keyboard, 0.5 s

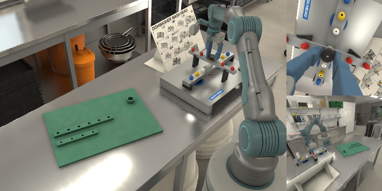R 365 865 1376, -1 100 -1, -74 0 68, 37. Base. Camera 1041, 0 64 77, 100 -1 0

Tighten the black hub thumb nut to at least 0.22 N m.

> d4 w3 e15 x37
